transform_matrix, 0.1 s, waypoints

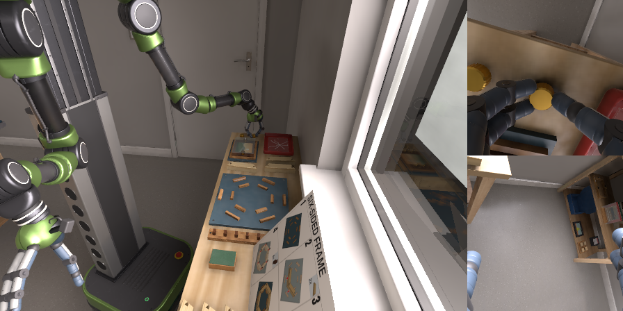R 347 -473 212, 53 -50 -68, 8 -77 63, 126, tips 0 -75 146, 12 74 147, -12 74 147. L 369 679 18, 1 0 -100, 89 46 0, 15, tips 0 15 143, 12 -17 145, -12 -17 146. Base. Camera 806 -595 722, -34 77 -53, 91 41 0
right matrix: 0.843 0.081 0.531 0.347 0.391 -0.770 -0.504 -0.473 0.369 0.633 -0.681 0.212; gripper: 0.126; thumb: 0.000 -0.075 0.146; index: 0.012 0.074 0.147; middle: -0.012 0.074 0.147
left matrix: -0.458 0.889 0.006 0.369 0.889 0.458 -0.002 0.679 -0.004 0.004 -1.000 0.018; gripper: 0.015; thumb: 0.000 0.015 0.143; index: 0.012 -0.017 0.145; middle: -0.012 -0.017 0.146
base: 0.000 0.000 0.000

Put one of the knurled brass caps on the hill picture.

right matrix: 0.843 0.087 0.532 0.347 0.393 -0.774 -0.497 -0.473 0.368 0.628 -0.686 0.212
left matrix: -0.458 0.889 0.006 0.369 0.889 0.458 -0.002 0.679 -0.004 0.004 -1.000 0.023; gripper: 0.000; thumb: 0.000 -0.003 0.135; index: 0.012 0.000 0.139; middle: -0.012 0.000 0.139
